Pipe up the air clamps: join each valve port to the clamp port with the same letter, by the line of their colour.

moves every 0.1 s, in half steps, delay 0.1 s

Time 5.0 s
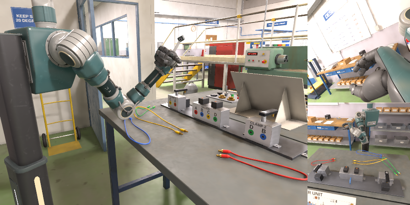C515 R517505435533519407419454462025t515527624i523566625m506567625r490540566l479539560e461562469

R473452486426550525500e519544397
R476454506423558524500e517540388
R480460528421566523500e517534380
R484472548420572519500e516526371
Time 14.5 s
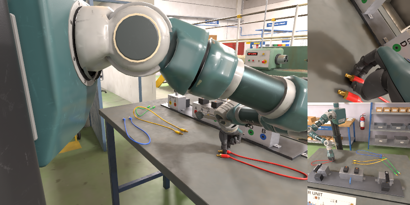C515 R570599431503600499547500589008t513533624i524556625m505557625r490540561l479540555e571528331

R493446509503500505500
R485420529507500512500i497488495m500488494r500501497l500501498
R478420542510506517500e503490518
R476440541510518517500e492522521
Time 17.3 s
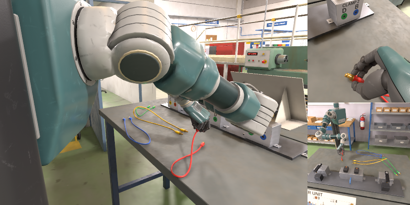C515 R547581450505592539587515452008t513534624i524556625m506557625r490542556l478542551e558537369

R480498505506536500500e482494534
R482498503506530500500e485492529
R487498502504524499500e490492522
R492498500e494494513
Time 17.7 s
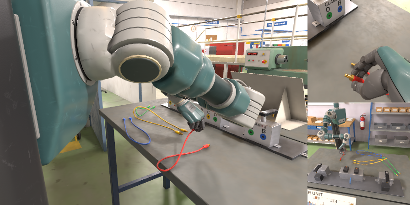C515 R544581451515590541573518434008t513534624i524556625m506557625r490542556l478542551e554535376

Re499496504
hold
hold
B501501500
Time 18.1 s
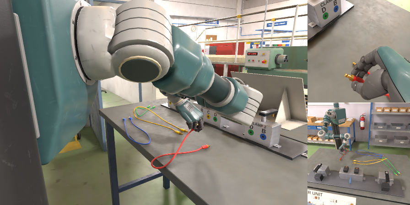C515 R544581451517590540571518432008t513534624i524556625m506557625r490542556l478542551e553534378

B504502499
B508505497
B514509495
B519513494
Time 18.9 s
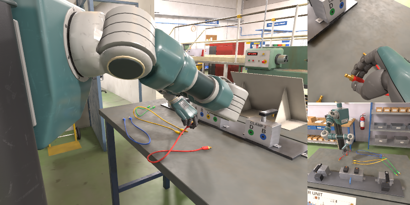C515 R539581463518590540569518429008t513534624i524556625m506557625r490543556l478542551e546534389

B541527486
B545529485
B549531484
B552533483
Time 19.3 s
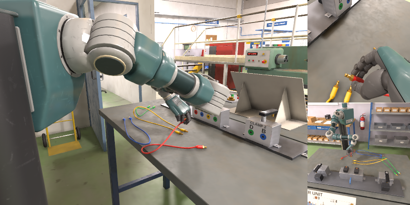C515 R534580475519590539566518427008t514534624i524556625m506557625r490543556l478542551e540534399

B554535482
B556536482
B558537481
B559538480
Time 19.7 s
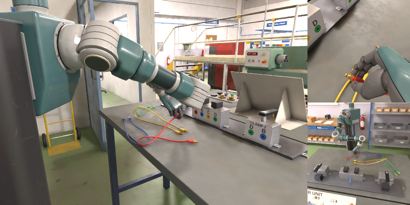C515 R529581494521590538562518424008t514534624i524556625m506557625r490543556l478542551e531534417

B559538480
B559538480
B559538481
B559538481
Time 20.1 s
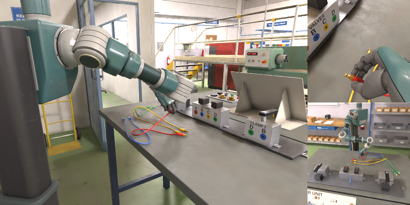C515 R524581514523590537558518420008t514534624i524556625m506557625r490543556l478542551e521534437

B557537482
B555535482
B553534482
R499498498502502501500 B550532483
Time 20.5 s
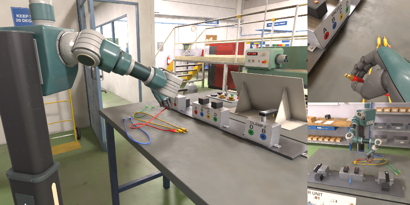C515 R520581534525590535553518417008t514534624i524556625m506557625r490543556l478542551e513534458

B547530484
B543528486
B540526487
B536523488
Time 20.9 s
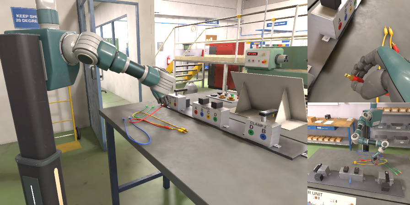C515 R518581551527590535549518415008t514534624i524556625m506557625r490543556l478542551e507534475

B531520490
B526517491
B521514493
B516511494
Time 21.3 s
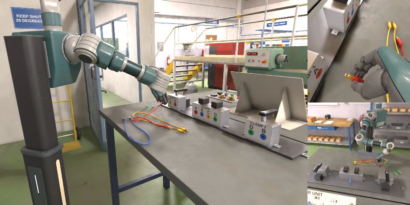C515 R516581561528590534546518413008t514534624i524556625m506557625r490543556l478542551e504534486

B511507497
B505504498
Rt504526490
hold
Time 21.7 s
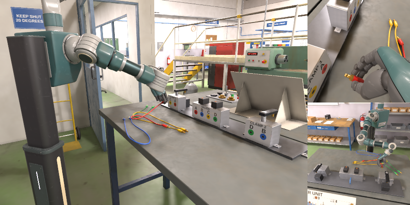C515 R516581565528590534546518413008t514534624i524556625m506557625r490543556l478542551e503534491

hold
hold
R499502502
R514516508e505488505
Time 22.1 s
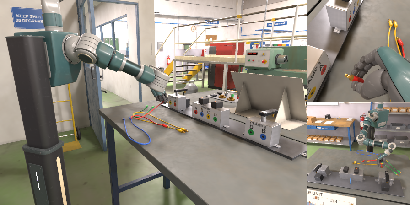C515 R516581564528590534546518413008t513534624i524556625m506557625r490543556l478542551e503534491

R531532515e507478512
R544540521e507472521
R546540521e502476523
R540526522e498484522
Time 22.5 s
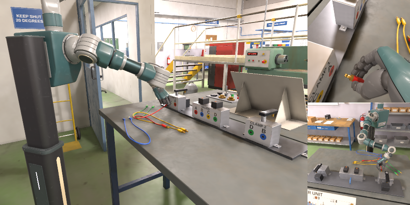C515 R525589568528590533545518413008t513534624i524556625m506557625r490543556l478542551e503529495

R529512516
R518502511
R511498505
R505498504
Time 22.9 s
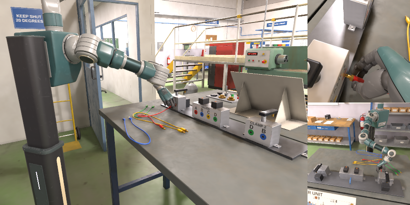C515 R530590571528590534545518413008t513534624i524556625m506557625r490543556l478542551e503528497

hold
hold
hold
hold
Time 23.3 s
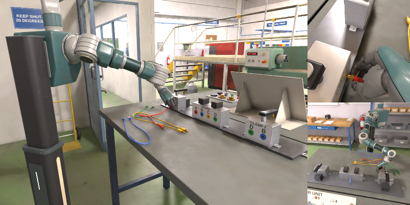C515 R530590571528590534545518413008t513534624i524556625m506558625r490543556l478542551e503528498

R502494501498498516500
R508490502496496530500
R513488504493494538500
R513490506493494538500
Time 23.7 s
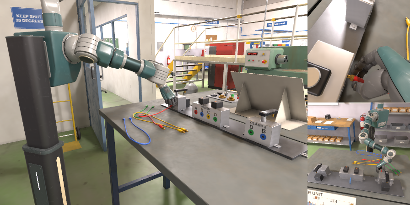C515 R531589571516593532544522413008t512534624i524556625m506558625r490543556l478542551e503527498

R513492506496496530500t507525490m499486492
R510492507496498520500t506519493i498491497m499489494
Rt502507498i499497499m500496498
Rt500499500i500501500m501500500
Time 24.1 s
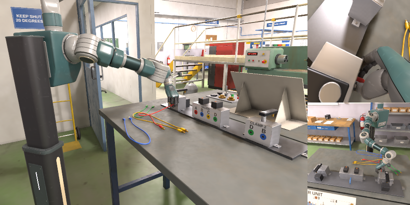C515 R532588572497596528541527413008t512534624i524556625m506559625r490543556l478542551e503525501

R501498502502500501500t500498500m500501500
Rt501498500i500501500m500501500
Rt501498500i500502500m500502500
R498496499500500500500t501498500i500502500m500502500
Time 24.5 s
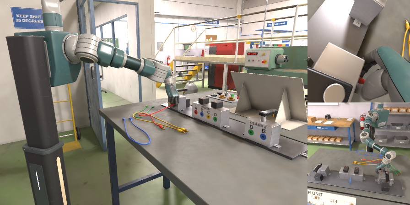C515 R533588572496596529541528413013t511532624i524558625m506561626r490543556l478542551e502525502

R498498499t500499500i500502499m500502499
R496498499t500498500i501504499m500502499
R491500495504504495500t502498500i501507500m500503500r500500503l500498504
R482502491505508489500i500507500r500499504l500499503
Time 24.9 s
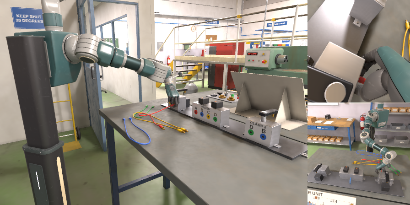C515 R532588572497596529540528413019t512529624i524563624m506564625r490543557l478541552e503525501

R471504485509512484500t502499501i500505501r500496505l501498504
R465504486512514480500i499500501r500498505l501498503
R474502488508510486500r500500504l501498503
Rt501500500i500498500r500501503l500500502
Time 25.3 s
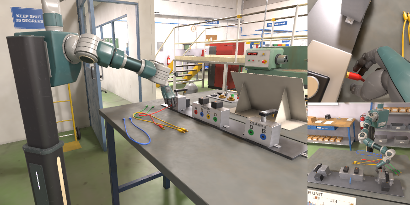C515 R528589570510593535537529412023t514528625i524567626m506566625r490540563l479539557e504527497

Rr500500502
R498500499l500500501
Rr500499501l500500501
Rl500500501
hold
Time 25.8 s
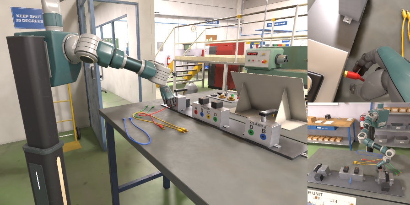C515 R528590570511593535537529411022t515528624i524565625m506566625r490540566l478539559e504527496

R497498497
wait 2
R499498498
hold
R499498498500496500500t500502500i500499500m500499500
R501498496502488501500t501509498i499496499m500496499r500500499
R504500495502486501500t500502500i500498500m500498500r500500501
R502500494500490500500t500504500i500496500m500495500r500500501
